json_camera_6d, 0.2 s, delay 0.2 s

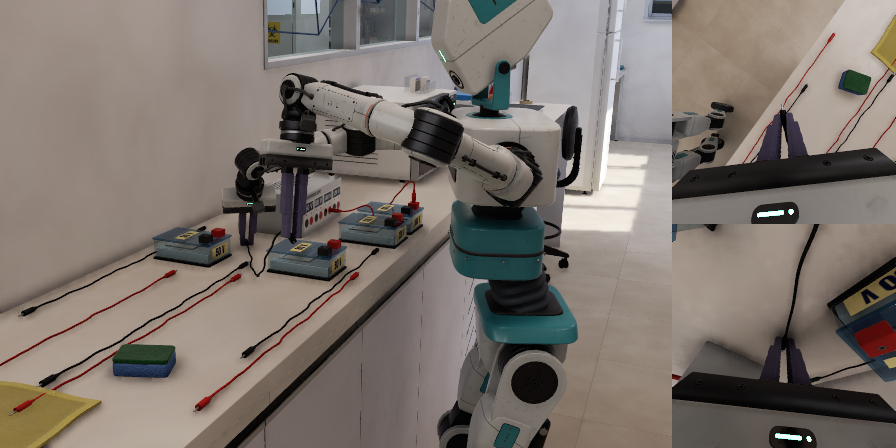R -230 40 2099, -12 70 70, -98 4 -20, 11. L -82 14 1504, -6 100 2, -92 -5 -39, 10. Base. Camera 1538, 1 -96 -27
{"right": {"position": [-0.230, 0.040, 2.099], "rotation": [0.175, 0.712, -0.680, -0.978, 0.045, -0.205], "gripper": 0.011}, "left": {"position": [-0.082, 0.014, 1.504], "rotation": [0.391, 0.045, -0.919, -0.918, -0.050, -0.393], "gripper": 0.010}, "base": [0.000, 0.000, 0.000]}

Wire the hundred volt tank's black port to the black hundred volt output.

{"right": {"position": [-0.229, 0.019, 2.091], "rotation": [0.176, 0.703, -0.689, -0.978, 0.043, -0.205], "gripper": 0.000}, "left": {"position": [-0.082, 0.010, 1.501], "rotation": [0.376, 0.043, -0.925, -0.924, -0.062, -0.378], "gripper": 0.000}, "base": [0.000, 0.000, 0.000]}
